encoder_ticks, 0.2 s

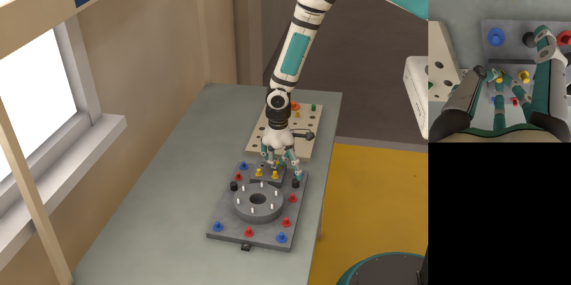R joints -1 51 111 0 18 -29, 520 10 59, 0 0 -100, 86 50 0, 6, tips 0 -11 146, 90 -29 145, 6 8 146, -7 10 145, -90 -29 144. Torso joints 875. Base. Camera 439 1168 942, 20 -80 -56, -98 -19 -8
2034,2627,3311,2042,2254,1722,6,0,-11,146,90,-29,145,6,8,146,-7,10,145,-90,-29,144,875,0,0,2048

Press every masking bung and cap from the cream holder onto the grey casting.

2035,2625,3313,2041,2258,1723,0,0,9,132,90,-29,145,-5,-7,135,4,-4,135,-89,-29,145,873,0,0,2048
